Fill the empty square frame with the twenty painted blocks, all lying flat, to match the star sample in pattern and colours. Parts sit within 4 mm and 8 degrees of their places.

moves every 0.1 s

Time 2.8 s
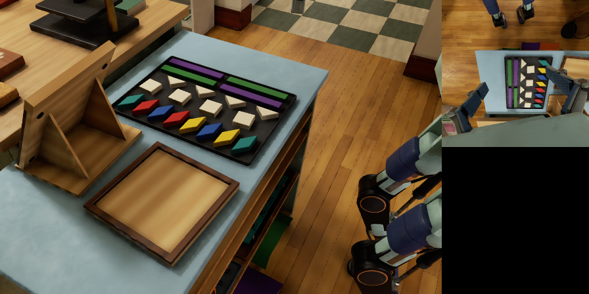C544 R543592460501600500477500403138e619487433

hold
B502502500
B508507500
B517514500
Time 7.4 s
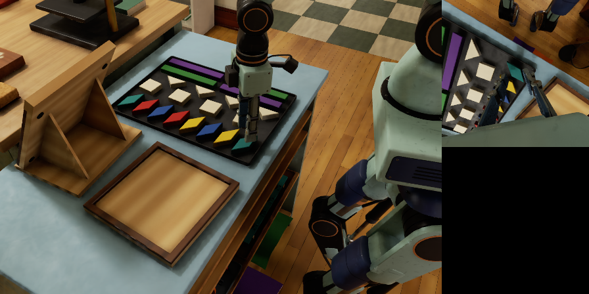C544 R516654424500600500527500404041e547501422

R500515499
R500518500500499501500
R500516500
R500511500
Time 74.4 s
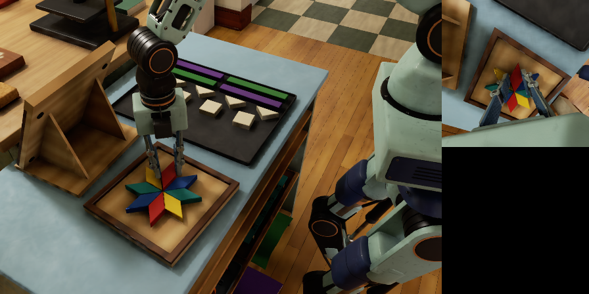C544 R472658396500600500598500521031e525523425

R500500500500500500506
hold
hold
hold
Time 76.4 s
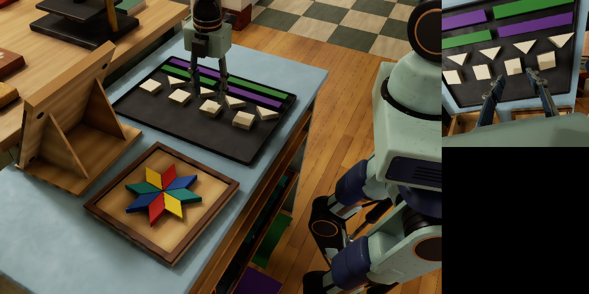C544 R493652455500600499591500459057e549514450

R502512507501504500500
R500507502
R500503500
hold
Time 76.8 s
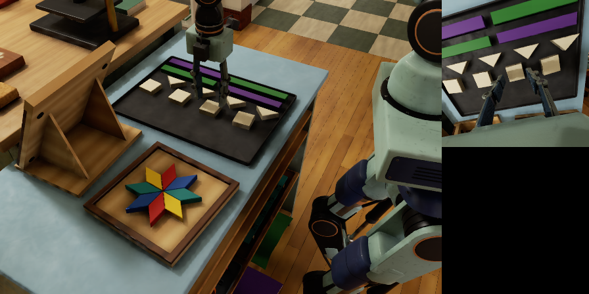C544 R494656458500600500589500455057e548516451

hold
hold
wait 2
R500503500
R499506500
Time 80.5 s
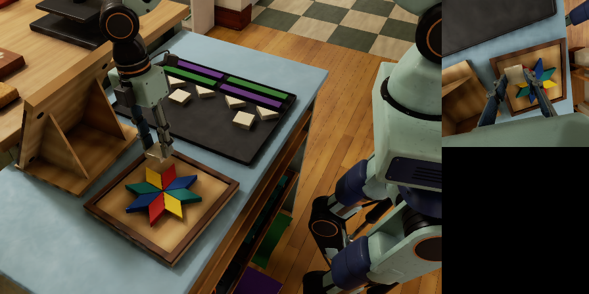C544 R466650406513599492582484445045e524526428

R498506498
R499503500
R500501500
hold
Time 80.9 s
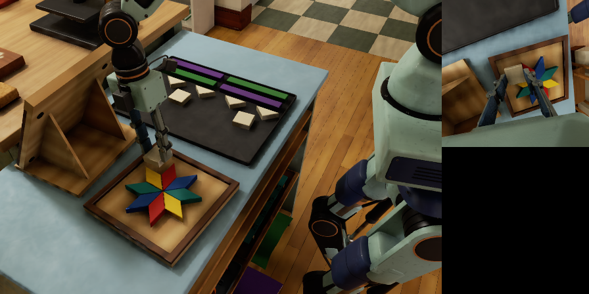C544 R465653405513599491582484445045e523527428

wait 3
R500501500
R500504500
R500506500
R500506500
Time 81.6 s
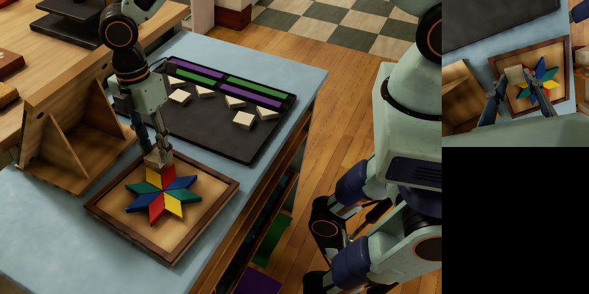C544 R465654405513599491582484445045e522528428

R500505500
R500505500
R500505499
R500505499
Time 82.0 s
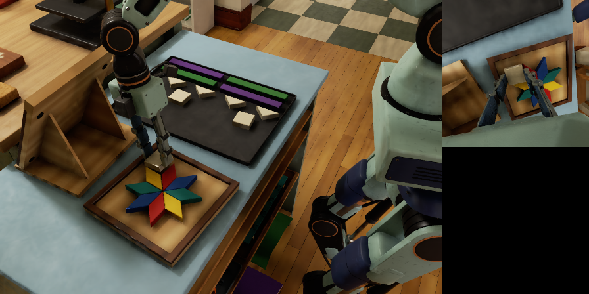C544 R465657405513599491582484445045e521530428

R500505498
R500505498
R501504498
hold
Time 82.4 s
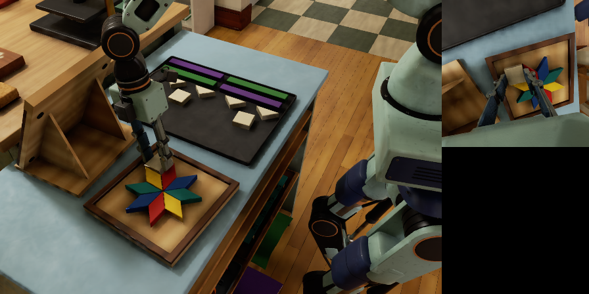C544 R465659404513599491582484445045e520531427

R500501499
hold
hold
hold
R500500500500500500514
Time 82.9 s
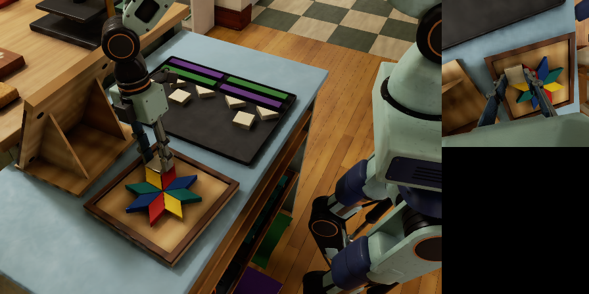C544 R465659404513599491582484445045e520531427

R500500500500500500505
hold
hold
R501500499
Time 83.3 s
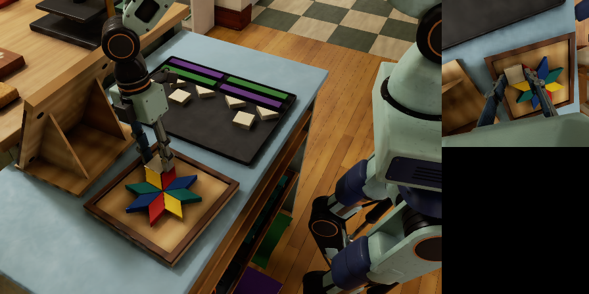C544 R465659404513599491582484445050e520531427

R503500498
R503500498
hold
hold
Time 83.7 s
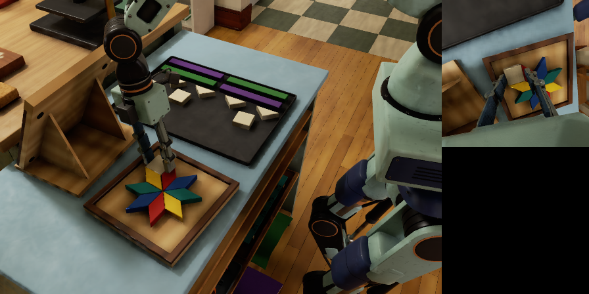C544 R466659403513599491582484445050e521530427

R500494500e502498503
R502487501e506493504
R509482508501499501500
R519481517501497502507
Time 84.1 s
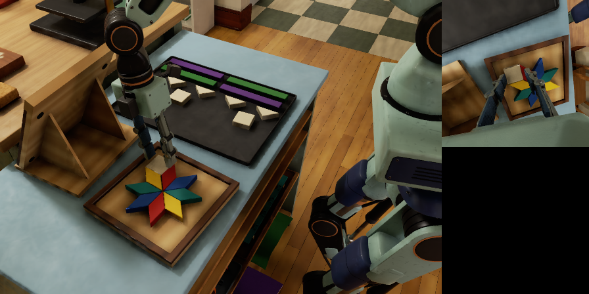C544 R468654405513599492582485445050e524526428

R529485526501496502500
R537490535502496502500
R541495538502496503500
R544498539501496503500
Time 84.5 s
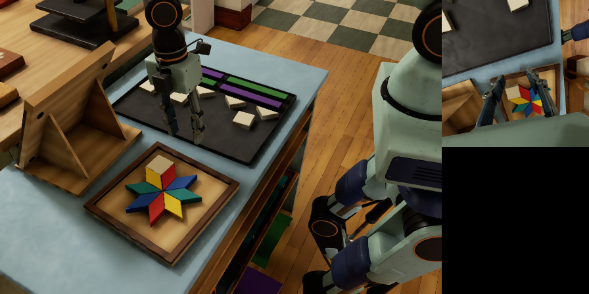C544 R483649418508600495586490450057e537514434

R545500540502495503500
R543501539502495503500
R543503538502495502500
R541505537502496502500
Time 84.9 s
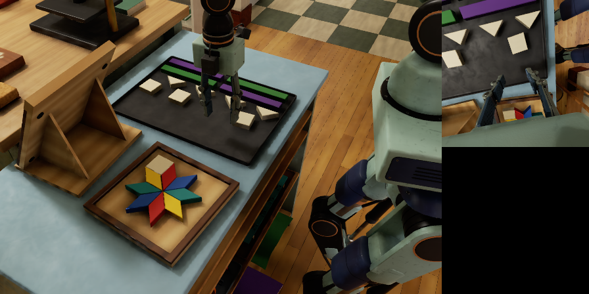C544 R503650436503600498590496457057e551506439

R533509530502497502500
R527512524502497501500
R516512514
R507511506501499500500
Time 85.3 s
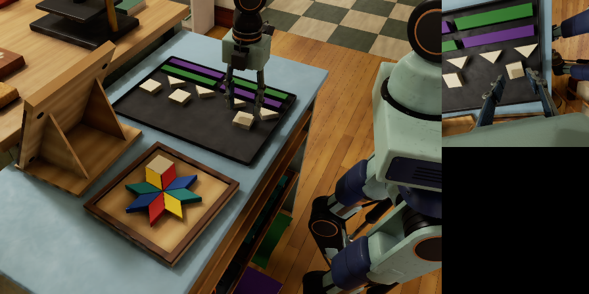C544 R515654446500600499592499461057e556506443

R501507502
R500503501
hold
hold
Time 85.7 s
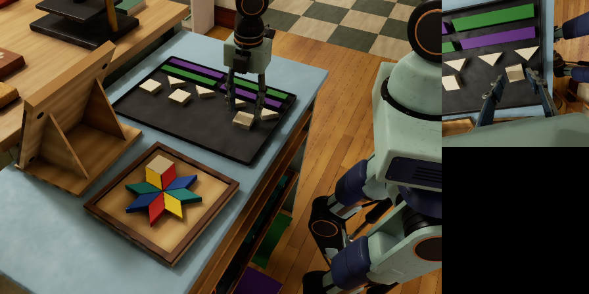C544 R515656446500600500592500461057e554507443

hold
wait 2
R499506499
R499511499499500500500
R500512499
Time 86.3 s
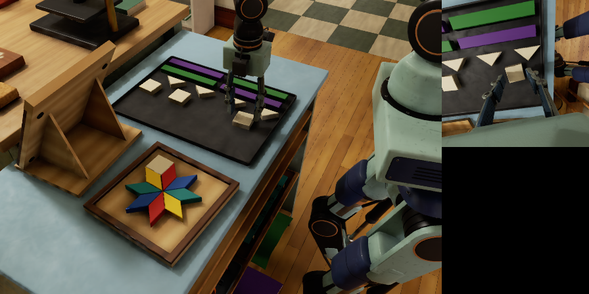C544 R515658446500600500592500461057e552508444

R501510500
R500506500
hold
R500501500
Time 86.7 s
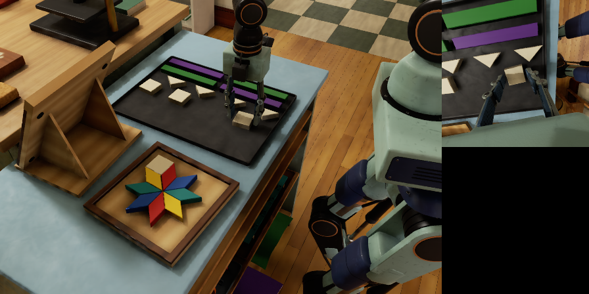C544 R515662446500600499592499461057e550510445

R500501500500500500483
hold
hold
hold
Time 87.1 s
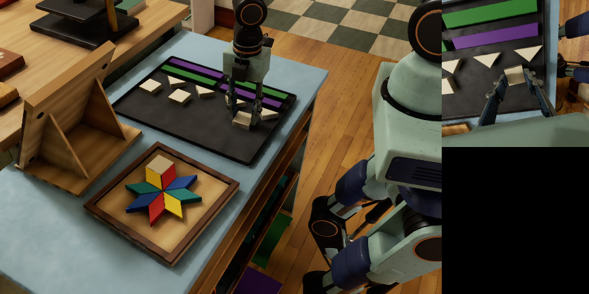C544 R515662446500600499592499461045e550510445

hold
hold
R500493500
R500486498
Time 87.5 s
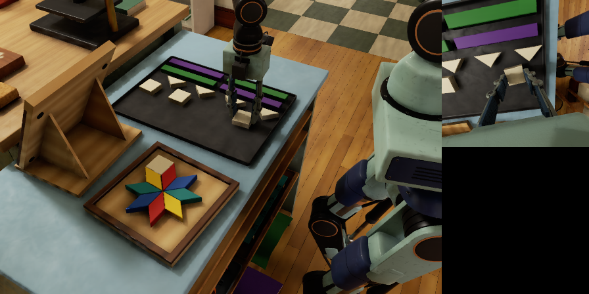C544 R515660446500600499592499461045e551510445

R498478493501501501500
R494472485501502502500
R489474470501503502500
R484480457501504502500
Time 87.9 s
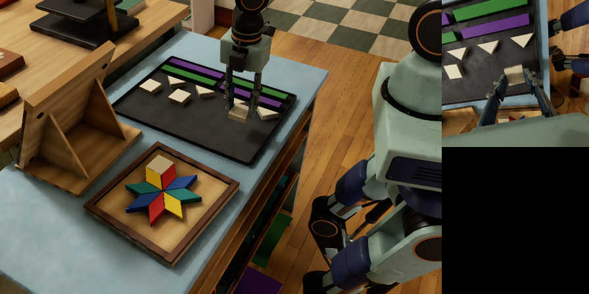C544 R511649437497600501591503458045e556502437

R480488448502505503500
R479494444502505503500
R478498443501504503500
R479500445501504503500
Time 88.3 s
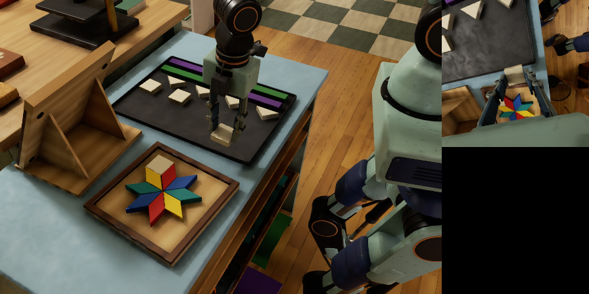C544 R502646412494600505587508452045e550499419

R480502446501505504500
R481504448501504504500
R483507456501503503500
R487509466500503502500
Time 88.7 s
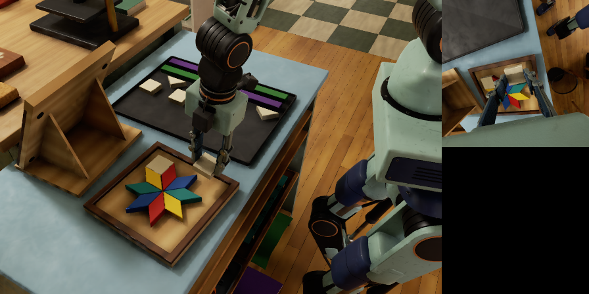C544 R494649391490599508584513447045e542502403

R492510479500502502500
R496510491500501502500
R499507497
hold
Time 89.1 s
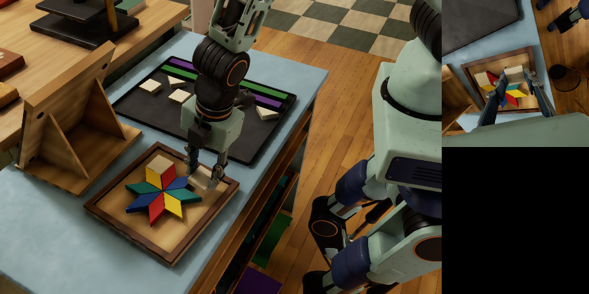C544 R492652387488599508582515445045e539504397

hold
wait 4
R500502500
R499504500
R498505500
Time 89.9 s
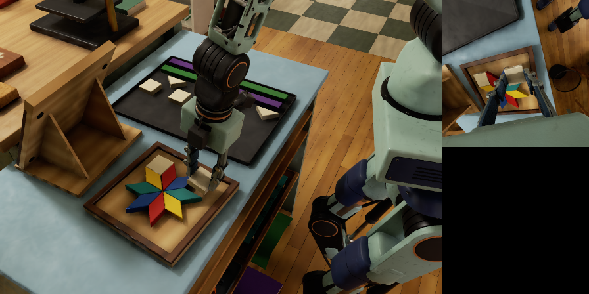C544 R492653387488599508582515445045e538505396

R499505500
R500505500
R500505500
R500505500
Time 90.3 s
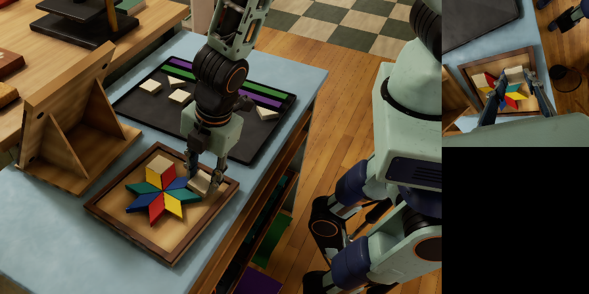C544 R492656387488599508582515445045e536506395

R499506500
R499506500
R499505500
R498504500
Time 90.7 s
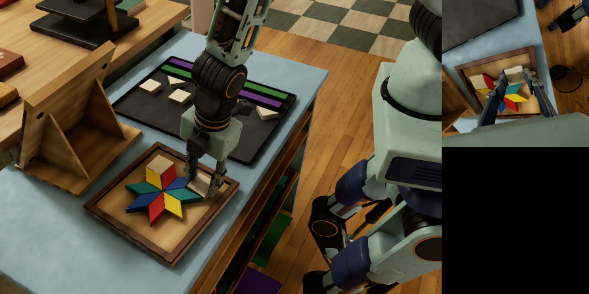C544 R492658387488599508582515445045e534508394

R498503500
hold
R499501500
hold
R500500500
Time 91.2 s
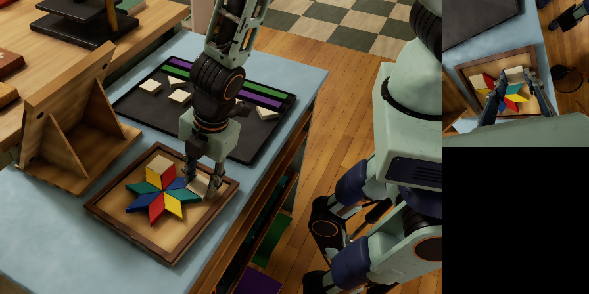C544 R491659387488599508582515445045e533509394

hold
hold
hold
R500500500500500500515
R500500500500500500505
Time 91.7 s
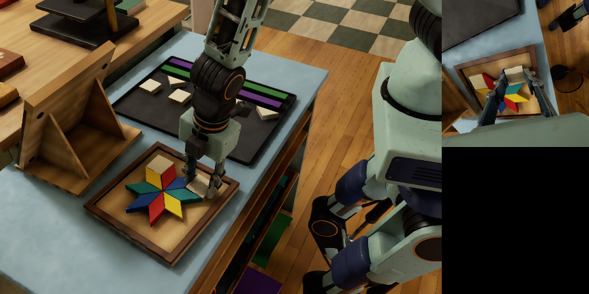C544 R491659387488599508582515445048e534509394

hold
hold
R499500501
R498500502
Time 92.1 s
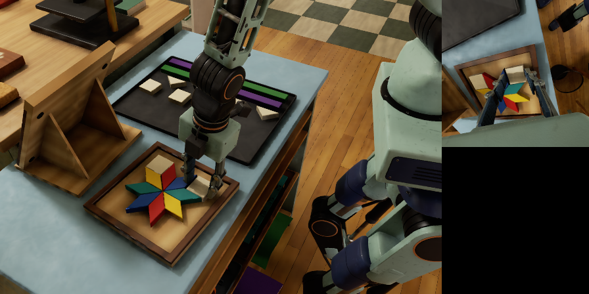C544 R491659387488599508582515445050e534509394

R497501502
hold
R499500500
hold
hold
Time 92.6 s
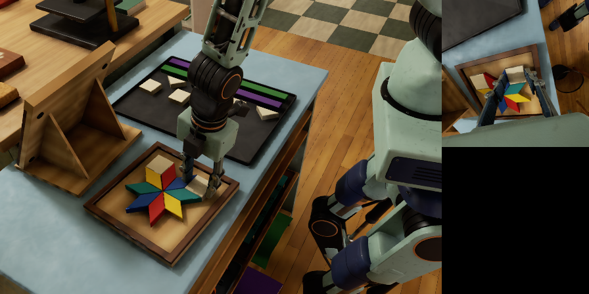C544 R490659388488599508582515445050e533509395

R500493500
R500486503
R498482514
R494482528499499498507
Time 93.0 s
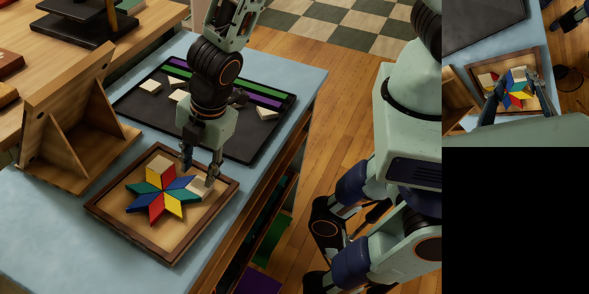C544 R490654390488599508582515445050e536506398

R490486543e506497547
R488491554498499497500e504502550
R487495558498499497500e503506548
R487498560499499498500e503509546
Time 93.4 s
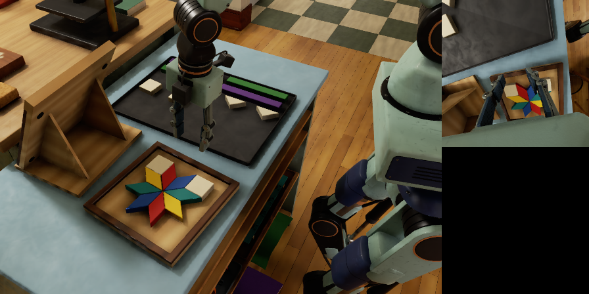C544 R484649415492600505584510447057e539506419

R487499562499499498500e504513544
R487500561498499497500
R486501560
R486501560499499498500
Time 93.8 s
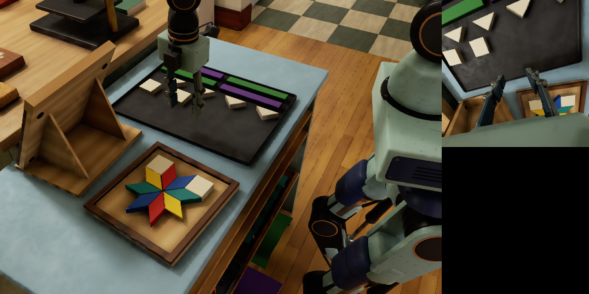C544 R478649442496600503585505448057e541513438

R487503559499499497500
R487505556499499498500
R489508548499499499500
R492511538500500499500
